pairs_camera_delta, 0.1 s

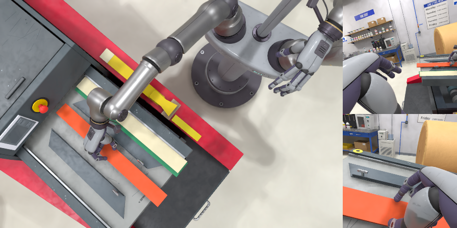R -245 150 1034, 30 49 82, -76 64 -11, 13, tips 16 23 137, 24 72 137, 6 32 79, -11 28 71. L 320 -132 807, -47 26 84, 27 -87 41, 106, tips 17 12 136, 28 -115 137, 5 -116 138, -18 -116 134. Camera 2075, -1 -6 -100

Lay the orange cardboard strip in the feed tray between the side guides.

R: position x=+0 y=+1 z=+5 rotation rx=+0.2 ry=+0.4 rz=+0.0 grip=-13 thumb thumb_x=+2 thumb_y=+13 thumb_z=-2 index index_x=-1 index_y=-12 index_z=-4 middle middle_x=+0 middle_y=+0 middle_z=+0 ring ring_x=+0 ring_y=+0 ring_z=+0 | L: position x=+0 y=+0 z=+0
